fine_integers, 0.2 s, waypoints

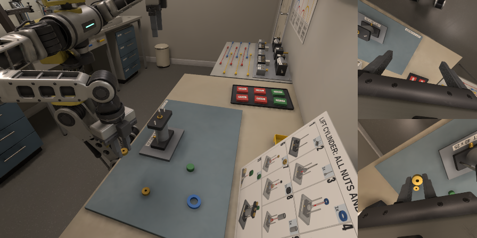R 343 -465 125, 0 0 -100, 49 87 0, 24. L 403 -26 359, 0 0 -100, 0 100 0, 110. Base. Camera 553 -843 526, -8 80 -60, 100 7 -5
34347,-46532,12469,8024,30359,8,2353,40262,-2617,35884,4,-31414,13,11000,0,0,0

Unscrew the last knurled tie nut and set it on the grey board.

31838,-50102,9449,10792,29486,9,0,40265,-2609,35879,3,-31417,3,11000,4,2,1
